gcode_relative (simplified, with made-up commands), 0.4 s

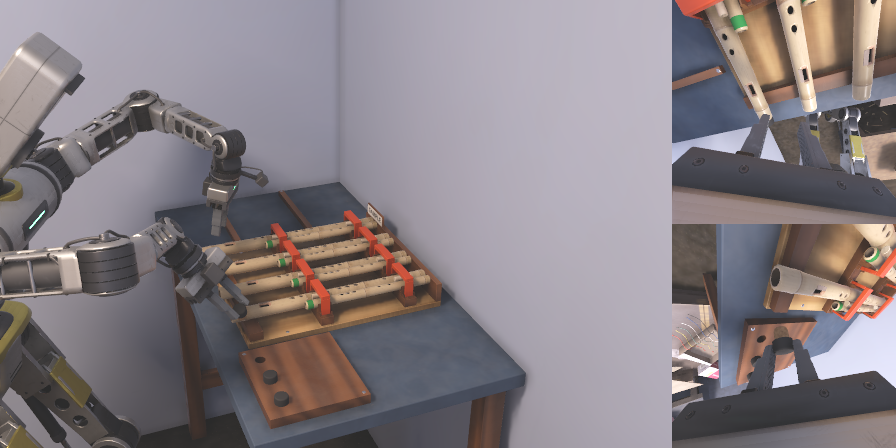R 486 12 114, 64 2 -77, 47 78 40, 26. L 399 307 147, -18 2 -98, -10 -100 0, 40. Base. Camera 744 -1320 988, -4 89 -45, 100 4 0

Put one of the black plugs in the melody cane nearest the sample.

T1 G91 G1 X-62.4 Y71.8 Z2.3 A22.0 B9.2 C-21.7 S13.3
